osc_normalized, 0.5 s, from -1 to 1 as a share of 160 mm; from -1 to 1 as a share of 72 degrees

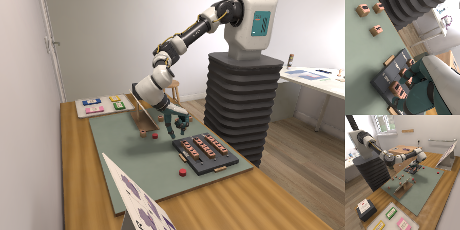R 342 -487 86, 25 10 -96, -38 92 0, 16, tips 15 25 125, 15 69 126, 6 43 74, -10 40 66, -21 39 59. Base. Camera 1063 -714 534, -86 25 -44, 27 96 2

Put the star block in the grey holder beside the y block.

[-0.482, -0.450, -0.025, -0.048, 0.123, -0.004, 0.67, 0.000, 0.000, 0.000, 0.000, 0.000, 0.000, 0.000, 0.000, 0.000, 0.000, 0.000, 0.000, 0.000, 0.000, 0.000, 0.000, 0.000, 0.000]
